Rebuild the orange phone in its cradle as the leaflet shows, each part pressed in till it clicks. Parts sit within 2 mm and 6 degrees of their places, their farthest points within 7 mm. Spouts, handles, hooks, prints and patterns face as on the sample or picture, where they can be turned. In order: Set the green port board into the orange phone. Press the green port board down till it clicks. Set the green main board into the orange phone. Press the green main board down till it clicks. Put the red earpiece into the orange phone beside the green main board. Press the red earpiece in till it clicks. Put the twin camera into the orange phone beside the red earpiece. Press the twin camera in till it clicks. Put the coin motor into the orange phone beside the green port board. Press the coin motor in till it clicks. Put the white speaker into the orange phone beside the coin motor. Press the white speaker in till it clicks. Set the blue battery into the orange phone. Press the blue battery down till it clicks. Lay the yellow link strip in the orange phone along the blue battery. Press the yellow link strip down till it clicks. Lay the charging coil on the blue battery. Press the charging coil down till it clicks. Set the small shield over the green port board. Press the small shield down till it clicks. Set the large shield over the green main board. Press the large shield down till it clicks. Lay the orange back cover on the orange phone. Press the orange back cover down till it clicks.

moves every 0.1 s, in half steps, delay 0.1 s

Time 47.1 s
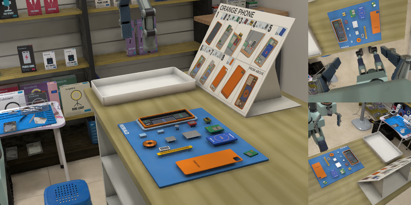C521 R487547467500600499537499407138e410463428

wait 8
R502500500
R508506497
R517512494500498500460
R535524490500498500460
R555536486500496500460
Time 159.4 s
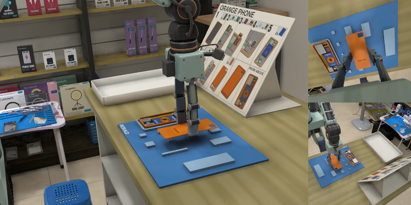C521 R512599475500600499533499405058e443480452

R470504594e485514544
R470506594
R473508583
R478510571502500502500
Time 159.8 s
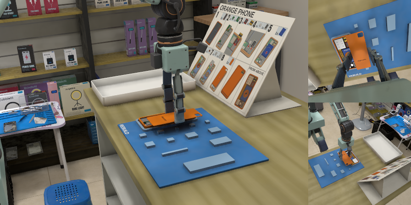C521 R505600496500600499533499406058e439483462

R483512550
R491512531
R495510513
R500508502
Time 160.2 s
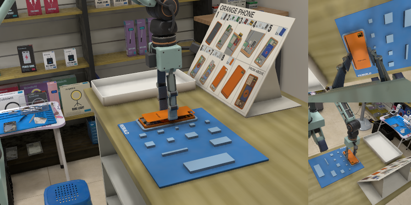C521 R502603505499600499533500405058e439486467

hold
R500504500
R500502500
hold
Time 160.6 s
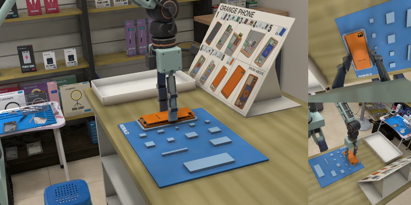C521 R502604505499600500533500405058e439487467

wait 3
R496500502
R492500503498500498500
R494502503
R496502502
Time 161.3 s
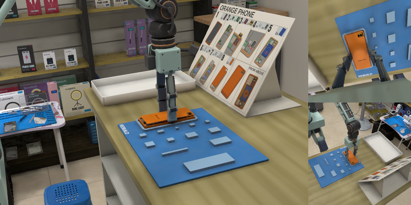C521 R502604506500600499533499405058e439486468

hold
R498502500
hold
R500502500500500502506
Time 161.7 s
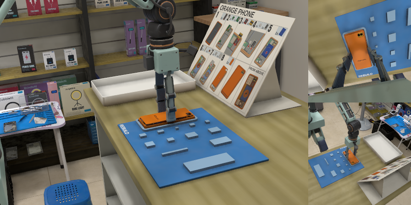C521 R501604506500600499533499406058e438487468

hold
R500500500500500500500
hold
hold
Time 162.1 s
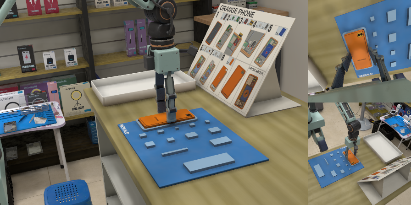C521 R501604506500600499533499405064e439487468

R500498500
R500496500
R500496500
hold
R500498500500500500460
